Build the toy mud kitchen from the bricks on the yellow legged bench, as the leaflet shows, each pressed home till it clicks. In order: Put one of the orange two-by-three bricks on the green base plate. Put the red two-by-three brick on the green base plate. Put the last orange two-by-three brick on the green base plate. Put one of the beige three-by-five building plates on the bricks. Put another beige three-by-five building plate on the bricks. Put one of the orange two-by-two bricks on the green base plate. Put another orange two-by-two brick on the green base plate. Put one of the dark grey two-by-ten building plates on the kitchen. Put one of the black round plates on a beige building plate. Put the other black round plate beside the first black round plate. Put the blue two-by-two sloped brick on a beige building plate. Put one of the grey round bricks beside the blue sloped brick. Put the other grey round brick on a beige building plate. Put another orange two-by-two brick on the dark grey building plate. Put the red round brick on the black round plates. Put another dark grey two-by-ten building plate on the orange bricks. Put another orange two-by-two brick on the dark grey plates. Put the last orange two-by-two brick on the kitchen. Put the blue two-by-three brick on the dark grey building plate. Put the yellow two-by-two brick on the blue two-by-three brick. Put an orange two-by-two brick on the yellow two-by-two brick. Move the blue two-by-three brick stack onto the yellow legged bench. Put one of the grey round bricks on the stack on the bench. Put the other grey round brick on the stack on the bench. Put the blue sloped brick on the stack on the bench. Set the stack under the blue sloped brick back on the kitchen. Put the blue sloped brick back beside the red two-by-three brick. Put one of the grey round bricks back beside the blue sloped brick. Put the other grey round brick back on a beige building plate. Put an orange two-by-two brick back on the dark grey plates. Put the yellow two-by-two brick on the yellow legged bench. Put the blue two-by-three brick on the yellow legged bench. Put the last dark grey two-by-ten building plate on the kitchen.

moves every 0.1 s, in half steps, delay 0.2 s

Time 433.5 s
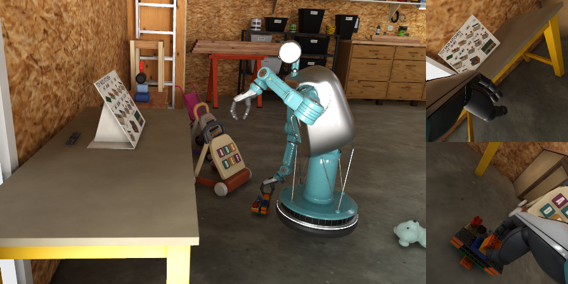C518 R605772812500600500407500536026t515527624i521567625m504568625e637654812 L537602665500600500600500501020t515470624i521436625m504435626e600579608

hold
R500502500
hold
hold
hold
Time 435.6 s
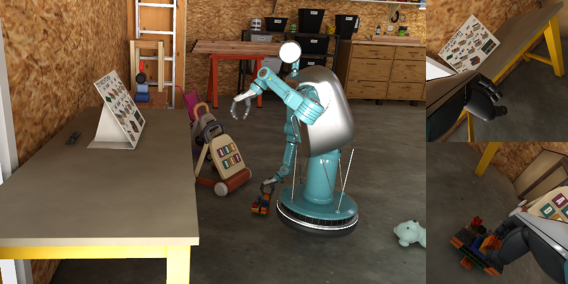C518 R605772812500600500407500536026t515527624i521567625m504567625e636654812 L537602665500600500600500501020t515470624i521436625m504435626e600579608

hold
R500500500
R500496500
R500494500
R500494502
R498496500
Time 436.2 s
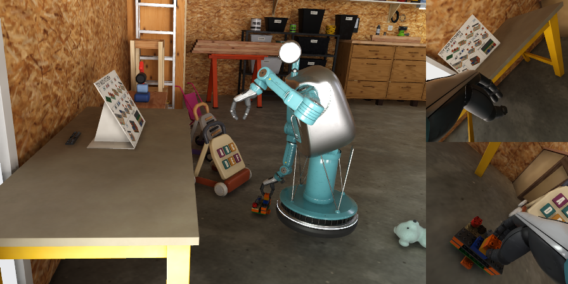C518 R605772812500600500407500536026t515527624i521567625m504567625e636654812 L537602665500600500600500501020t515470624i521436625m504435626e600579608

R496498501
hold
R498500502
hold
hold
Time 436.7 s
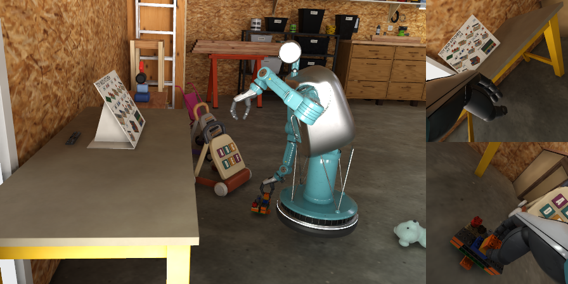C518 R604771812500600500407500536026t515527624i521567625m504567625e638653813 L537602665500600500600500501020t515470624i521436625m504435626e600579608

R500502500t504528490m500489495
R500504500
hold
R500502498
R500502500
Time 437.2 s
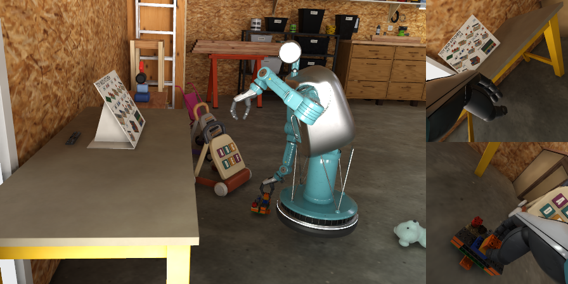C518 R604772813500600500407500536025t516526624i521567625m504567625e636654813 L537602665500600500600500501020t515470624i521436625m504435626e600579608

R500502500
hold
hold
hold
R502498500
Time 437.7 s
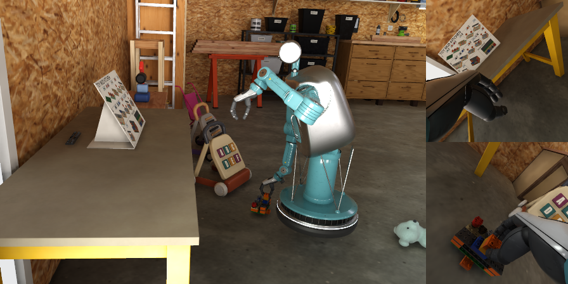C518 R604772812500600500407500536025t516527624i521567625m504567624e635654812 L537602665500600500600500501020t515470624i521436625m504435626e600579608

R502496500
R500496500
R500496500500498502500
R502498502498496502500
R506500501496494503500
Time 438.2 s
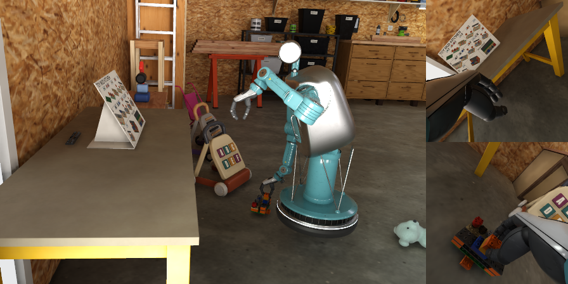C518 R604772812500600500407500536025t516526624i521567625m504567624e636654813 L537602665500600500600500501020t515470624i521436625m504435626e600579608

hold
hold
Rt501528490m500490496
hold
hold
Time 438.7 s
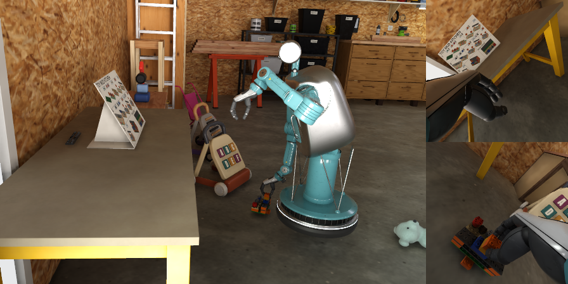C518 R605772812499600498406499533025t516526624i521567625m504567624e636654813 L537602665500600500600500501020t515470624i521436625m504435626e600579608

R500500500
hold
hold
R502500498
hold
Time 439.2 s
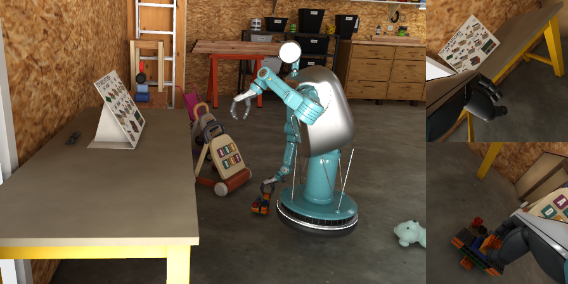C518 R605772812499600498406499533025t515527624i521567625m504567625e636654813 L537602665500600500600500501020t515470624i521436625m504435626e600579608

R500500498
hold
R500502500
R500502500
R500502500
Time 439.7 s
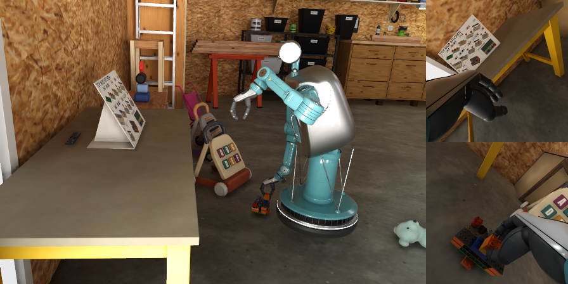C518 R605772812499600498406499533025t515527624i521567625m504567625e636654812 L537602665500600500600500501020t515470624i521436625m504435626e600579608

R500502500
hold
R502502500
hold
hold
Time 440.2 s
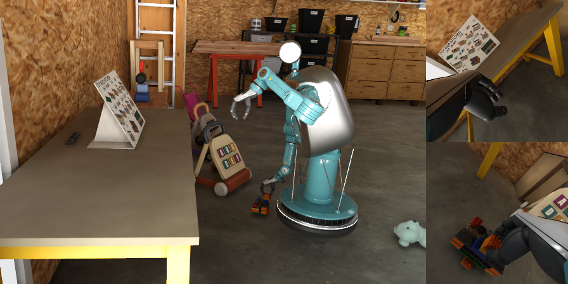C518 R605772812499600498406499533025t515527624i521567625m504567625e634654811 L537602665500600500600500501020t515470624i521436625m504435626e600579608

hold
R503496497
R502484498
R496468501
R488454502500500500500
R482444502500498498500
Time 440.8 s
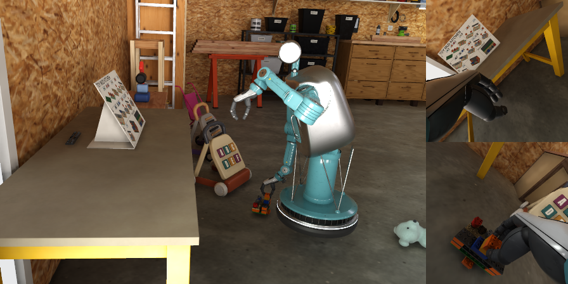C518 R605771812499600498406500533025t515527624i521567625m504567625e638653814 L537603665500600500600500501020t515470624i521436625m504435626e600579608

R474436503499498496500
R466430505499498496500
R460428504499496494500
R457428501499496494500
R457430499499498494500
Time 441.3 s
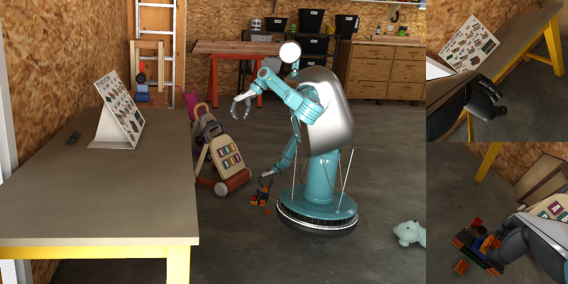C518 R600757813502600498405503532025t515527624i521567625m504567625e654646825 L537602665500600500600500501020t515470624i521436625m504435626e600579608

R455434499498498492500
R453436502496498493500e467480558
R451436502496498493500
R451436502498498492500
R451436502498498492500
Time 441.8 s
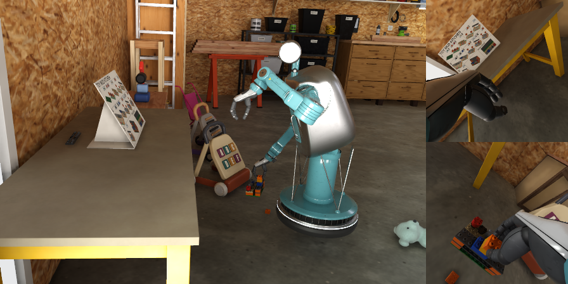C518 R589739813509600496405509530025t515527624i521567625m504567625e652640840 L537602665500600500600500501020t515470624i521436625m504435626e600579608

R452436504499498494500
R452436504499498494500
R453440502498498492500
R459448500499498494500
R465456501499498496500e467490519
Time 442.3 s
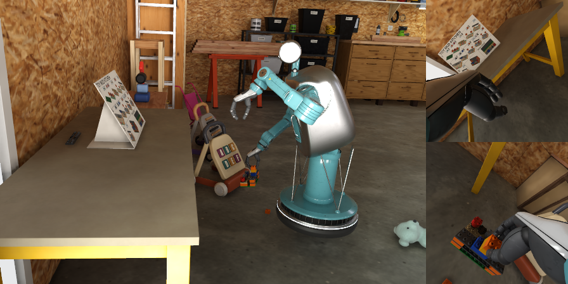C518 R576722814515599495405516528025t515527624i521567625m504567625e643636850 L537602665500600500600500501020t515470624i521436625m504435626e600579608

R474466501499498496500
R482476502
R492486502500500498500
R496494501
hold
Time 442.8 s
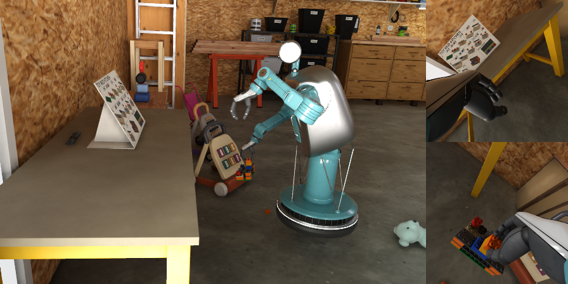C518 R568711814520598495406520526025t515527624i521567625m504567625e636633854 L537602665500600500600500501020t515470624i521436625m504435626e600579608

hold
Rt504528490
hold
hold
hold
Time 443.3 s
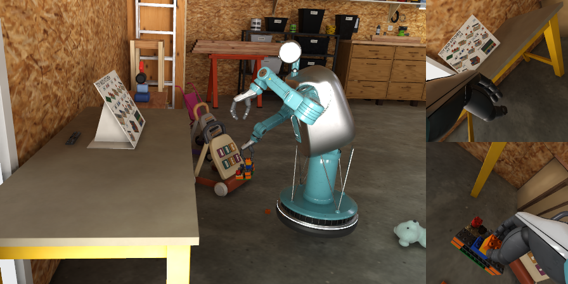C518 R568711814520598494406521527025t515527624i521567625m504567625e635633854 L537602665500600500600500501020t515470624i521436625m504435626e601579608

R500494500 L500496500
R498486500e511496492 L502486500500500502500e500496500
R498476500500500502500e518490486 L502476500e500490502
R500468500e519480484 L502468500e498482502
R500462500e517472484 L500460500e497476505
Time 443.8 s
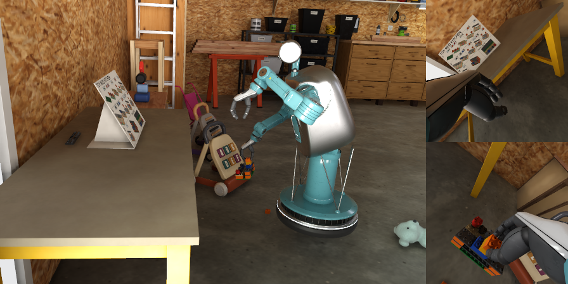C518 R568709814520598494406521527025t516527624i521567625m504567625e636633854 L537601665500600500600500501020t515470624i521436625m504435626e600579608

R498452500e515466485 L502452500e495472507
R500444500e516464486 L502446500e493472508
R500442500e516464490 L502444500e490472510
R500448500e512464491 L500448500e494472509
R500454500500500502500e510464490 L500454500500500502500e499468506
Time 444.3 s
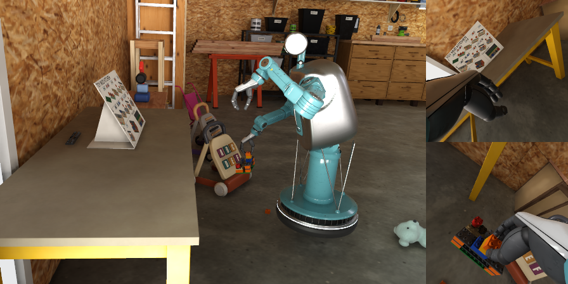C518 R567698814519598494406520527025t516527624i521567625m504567625e640626850 L537589665499600500600501501020t515470624i521436625m504435626e599572610

R500456500e510464490 L500458500e501466506
R500458500e508466490 L500460502e501466506
R500460500e506466491 L500462500e501468506
R500458500e506466491 L500460500e502468508
R500458500e506464491 L500458500e502466508
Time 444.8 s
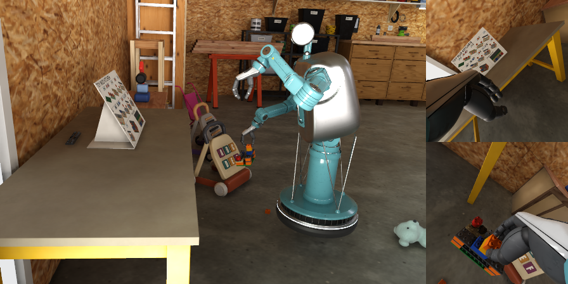C518 R567685814519598495406519527025t516527624i521567625m504567625e643616847 L537577665499600500600501501020t515470624i521436625m504435626e599564612

R500460500e506464489 L500460500e504464507
R500458500e506464489 L500458500e504462507
R500458500e506464491 L500458500e504462507
R500456500e506464491 L500458500e504464507
R500458500t502528490e506464491 L500462500e504464507
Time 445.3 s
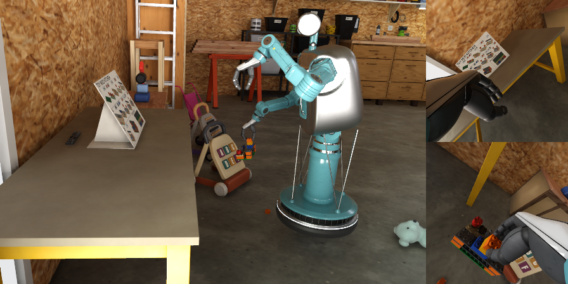C518 R567675814519598495406519527025t516527624i521567625m504567625e645607845 L537566665499600500600501501020t515470624i521436625m504435626e599555614

R500458500e506464491 L500460500e504464507
R500458500e504464491 L500458500e502464508
R500460500e504464491 L500460500e504464507
R502458500500500498500e504464491 L500460500e504464507
R502458500e506464489 L500462500e504464507
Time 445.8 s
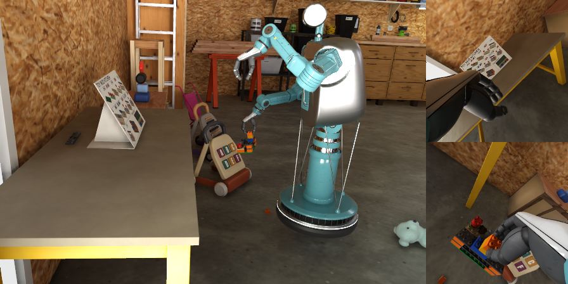C518 R567664814519598495406519527025t515527624i521567625m504567625e646597842 L537555665499600500600501501020t515470624i521436625m504435626e600545616

R500458500e506462489 L500460500e502462508
R500460500e506462489 L498460500500500498500e502462508
R500458500e506462489 L498460498e502462508
R502462500e505464487 L498464500e504464507
R502466500e505464485 L500468500e507466505
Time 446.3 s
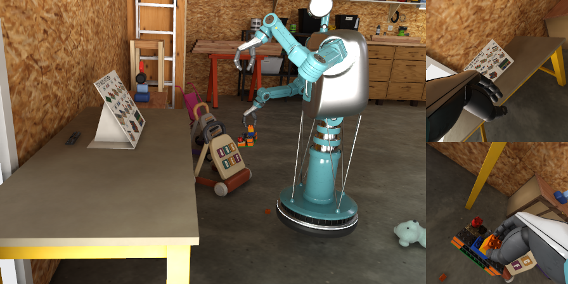C518 R568653814519598494406520527025t515527624i521567625m504567625e648588839 L537544665499600500600501501020t515470624i521436625m504435626e601536618

R502476500e505470485 L500478500e507474505
R500486500e503484487 L498486500e503486504
Re502498491 L498496500e499498504
R500496500500500500500
hold
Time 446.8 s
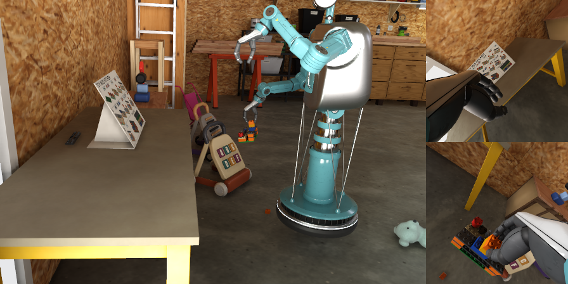C518 R568646814520598494406520527025t515527624i521567625m504567625e649580835 L537537665500600500600500501020t515470624i521436625m504435626e602528619

hold
R498498500
hold
hold
hold
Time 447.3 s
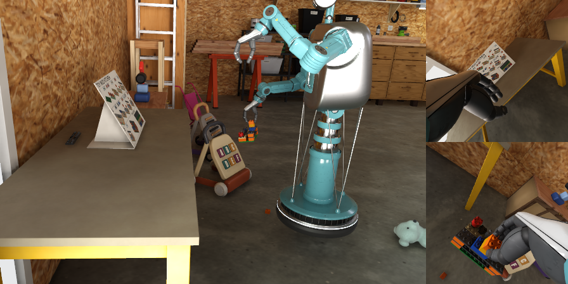C518 R568646814520598494406521527025t515527624i521567625m504567625e649580835 L537537665500600500600500501020t515470624i521436625m504435626e602529619

R498488492
R495478485500498500500
R493466477
R492458471500496500500
R490448461500494500500
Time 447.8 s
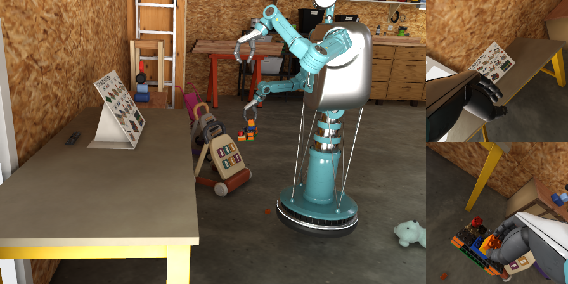C518 R567643812520598495406521526025t515527624i521567625m504567625e649580835 L537537665500600500600500501020t515470624i521436625m504435626e602529619

R486438454500494500500
R483430448500494502500
R483428446500494502500
R485426446500494500500
R485426446500494500500
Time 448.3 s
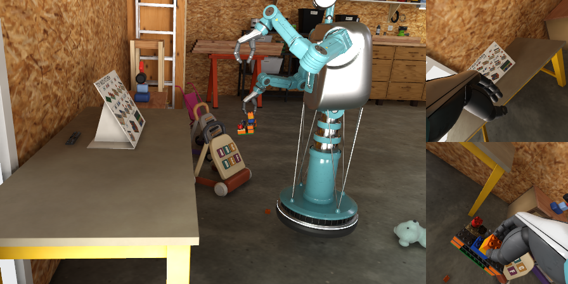C518 R564628801519598496404519521025t515527624i521567625m504567625e644581832 L537537665500600500600500501020t515470624i521436625m504435626e602529619

R483424446500492500500
R483424446500492500500
R484426444500494500500
R484426444500494502500
R485426446500492502500
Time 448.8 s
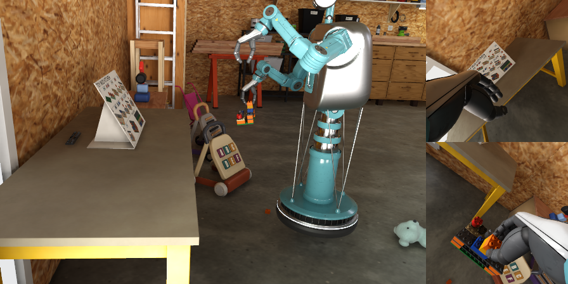C518 R560608787519598497403519515025t515527624i521567625m504567625e632581825 L537537665500600500600500501020t515470624i521436625m504435626e602529619

R483426446500492500500e437480464
R483430448500494500500e431470476
R486434452500494500500e430462488
R487442460e442466486
R489452466500496500500e457472480
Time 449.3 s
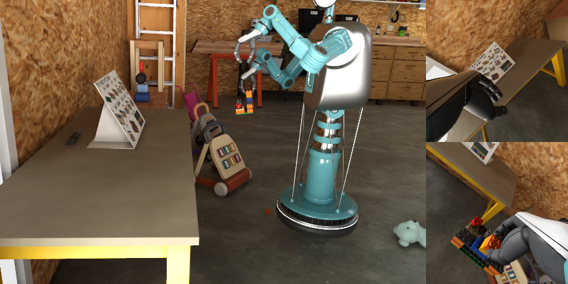C518 R555589773518598499402518510025t515527624i521567625m504567625e616577816 L537537665500600500600500501020t515470624i521436625m504435626e602529619

R492462473498496502500e464472493
R496474480e468470511
R496486491e478478513
hold
hold
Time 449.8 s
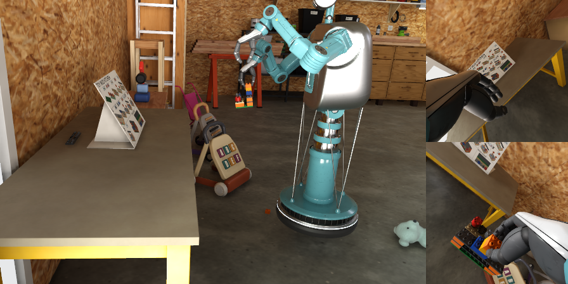C518 R553579765517599499402517507025t515527624i521567625m504567625e603568814 L537537665500600500600500501020t515470624i521436625m504435626e602529619

hold
hold
B503500500
B509501502
B518503504
B528504506
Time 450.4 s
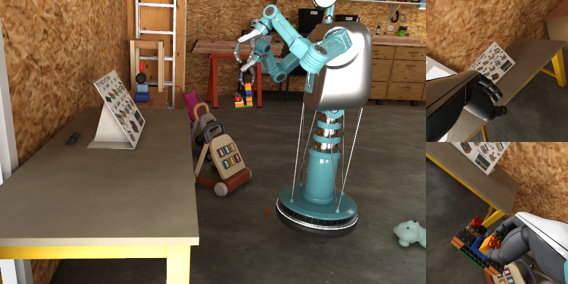C518 R552579765517599498402517507025t515527624i521567625m504567625e602567815 L536537665500600500600500501020t515470624i521436625m504435626e602529619

B537505508
B544506510
B551507511
B557508512
B562508513
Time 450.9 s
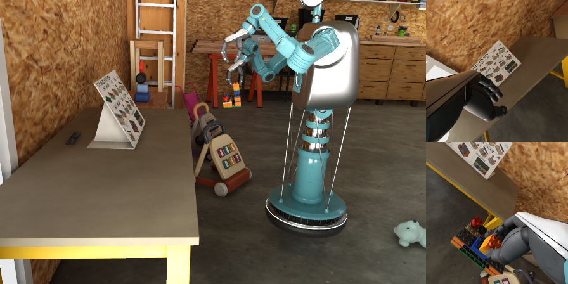C518 R533579760517599499402517504025t515527624i521567625m504567625e584567812 L520537660500600500600500504020t515470624i521436625m504435626e589529616

B565509514
B567509514
B567510514
B567510514
B565509514
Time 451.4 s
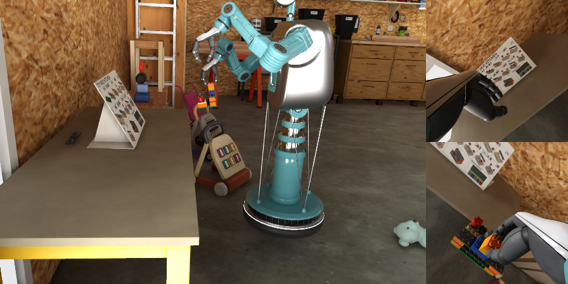C518 R496579750517598500402517499025t515527624i521567625m504567625e546567805 L488537649500600500600500509020t515470624i521436625m504435626e561529610

B562508514
B557508513
B551507511
B544506509
B537505508
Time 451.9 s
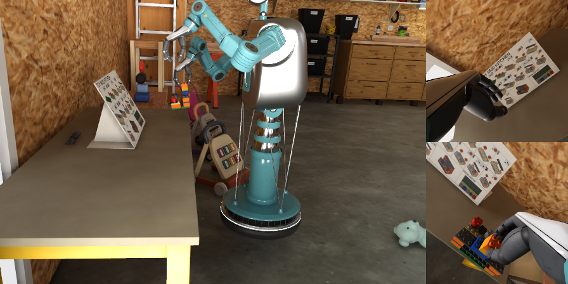C518 R462579739517598501402517494025t515527624i521567625m504567625e508567796 L459537637500600500599500514020t515470624i521436625m504435626e532529602

B528504506
Rt502527491i499481494 B519503504
B509501502
hold
hold
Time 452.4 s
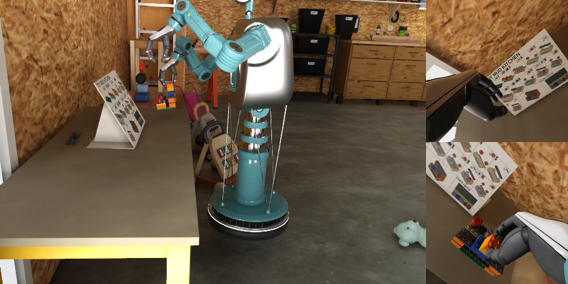C518 R445579733517598501402517491026t515527624i521567625m504567625e488567790 L445538631500600500599500517020t515470624i521436625m504435626e518529597

hold
hold
hold
hold
R500500500
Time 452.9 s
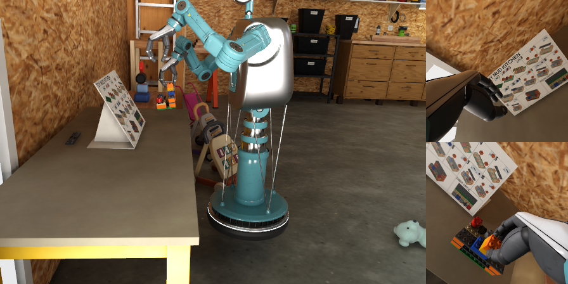C518 R446579733517598501402517491026t515526624i521567625m504567625e487567790 L445537631500600500599500517020t515470624i521436625m504435626e517529597

R500506498500500502500
R500512498498500504500
R498520498498500508500
R498528496497500510500
R498534496497500512500
R498536496497500514500
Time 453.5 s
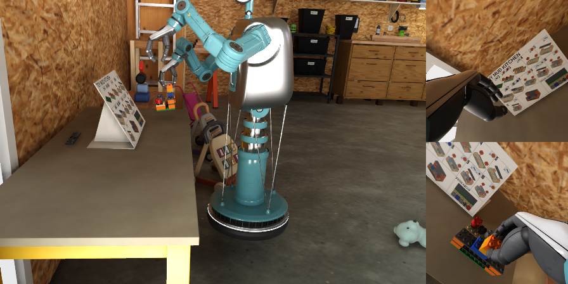C518 R445582732514599500401514491026t515526624i521567625m504567625e489569791 L445537631500600500599500517020t515470624i521436625m504435626e517529597

R498536496497500514500
R500538496497500512500
R500534498496500508500
R500530498498500506500
R500522498
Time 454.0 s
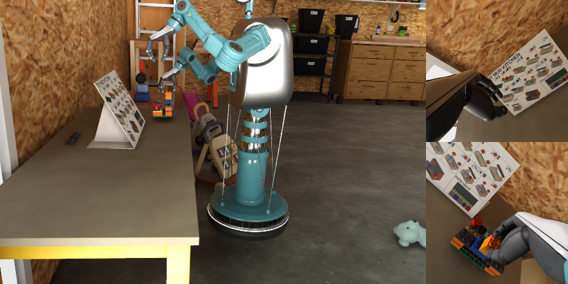C518 R444592731503600498400503491026t515526624i521567625m504567625e495573795 L445537631500600500599500517020t515470624i521436625m504435626e517529597

R500516500
R500510500
R500506500
R500502500
R500502500
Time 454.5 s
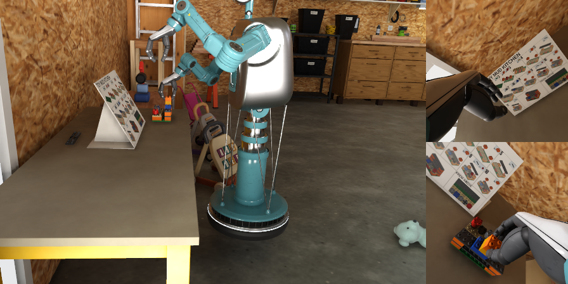C518 R444597731501600497400500491026t515526624i521567625m504567625e498575797 L445537631500600500599500517020t515470624i521436625m504435626e517529597

R500502500
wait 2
Rt501514496i500491497m500495498
Rt501500500i500499500m500499500
Rt500499500i500501500m500501500
Rt500499500i500502500m500502500
Rt500499500i500502500m500502500
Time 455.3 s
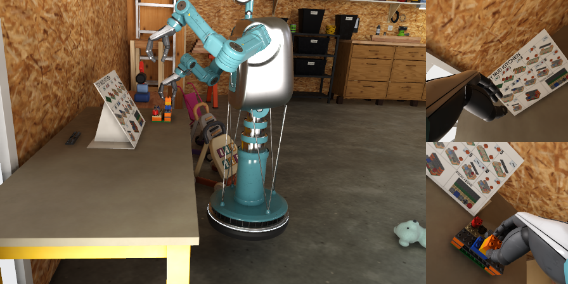C518 R444598731500600497400500491027t515525624i521567625m504568625e499575797 L445537631500600500599500517020t515470624i521436625m504435626e517529597

Rt500498500i500502500m500503500
Rt500491500i500508500m500508500
Rt500491500i500508500m500508500
Rt500494500
hold
Ri500501500
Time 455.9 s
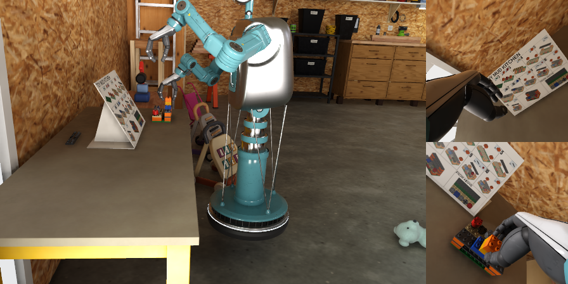C518 R444598731500600497400500491043t515517624i521575625m504576625e499575797 L445537631500600500599500517020t515470624i521436625m504435626e517529597

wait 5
R502500500m501500500
hold
hold
hold
R500508500 L506518508500508504500t500495500i500505500m500506500
R500518498 L513538515498518508500
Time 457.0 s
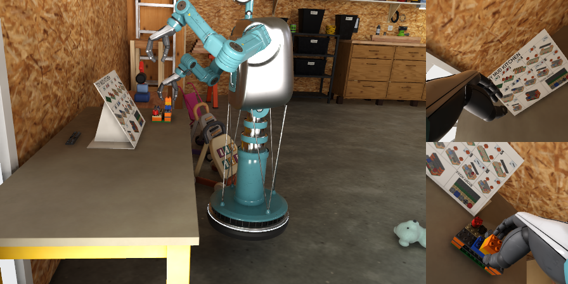C518 R445598731500600497400500491048t515515624i521578625m504578625e499575797 L445537631500600500599500517020t515470624i521436625m504435626e517529597

R502522498502500500500 L521560525499528512500i500505500m500506499
R500522496 L526576535501534514500t500496500i500505500m500506499
R500522496502500500500 L530588540501540516500t500496500i500505500m500505500
R500524498502500500500 L530590546503542518500t500496500i500505500m500505500
R500522498502500502500 L527586555505544518500t500496500i500505500m500505500
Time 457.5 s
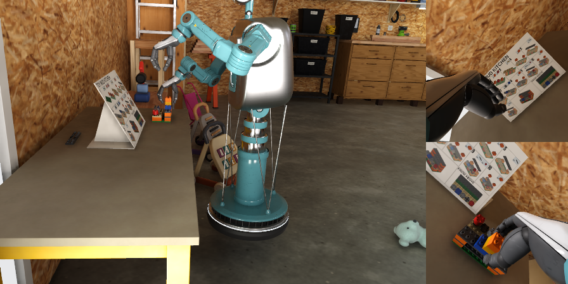C518 R445602731500600498400500491048t515515624i521578625m504578625e500576797 L449549636492600500600508499008t515465624i521441625m504443625e529531593

R500520498502502502500 L521582561505544518500t500496500i500505500
R500512498 L516576569507544518500t500496500
L510570578509544518500t500499500
L502558584511542515500t501491497i499508497m500503499
L497548590511542515500t502479491i498515493m500507496
